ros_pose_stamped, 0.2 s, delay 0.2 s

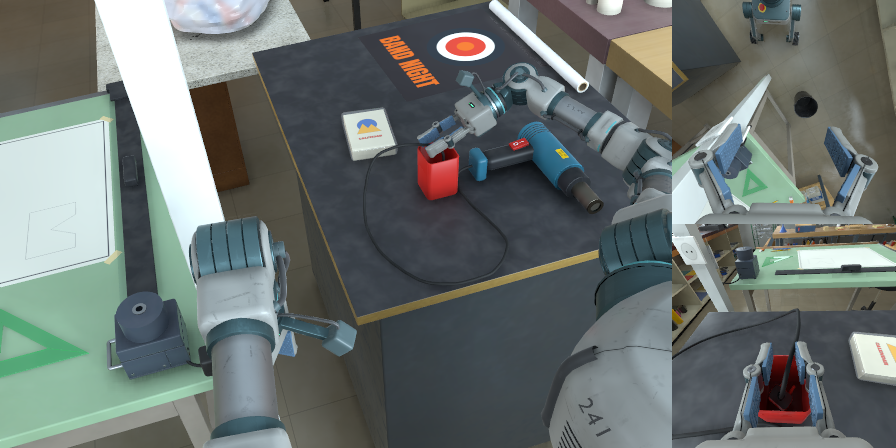R 394 -632 1043, 75 54 -38, 58 -81 -1, 28. L 443 93 1224, 0 0 -100, 0 100 0, 96. Base. Camera 201 455 1868, 26 -68 -68, -96 -28 -9
right_pose: {position: {x: 0.3940, y: -0.6317, z: 1.0428}, orientation: {x: -0.793, y: -0.252, z: -0.528, w: 0.173}}
right_gripper: {position: 0.0280}
left_pose: {position: {x: 0.4428, y: 0.0930, z: 1.2244}, orientation: {x: 0.001, y: -1.000, z: -0.001, w: 0.001}}
left_gripper: {position: 0.0960}
base: {forward: 0.0000, left: 0.0000, turn_left: 0.000}

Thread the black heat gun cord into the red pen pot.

right_pose: {position: {x: 0.3870, y: -0.6363, z: 1.0477}, orientation: {x: -0.793, y: -0.252, z: -0.527, w: 0.173}}
right_gripper: {position: 0.0433}
left_pose: {position: {x: 0.4428, y: 0.0930, z: 1.2244}, orientation: {x: 0.001, y: -1.000, z: 0.000, w: 0.000}}
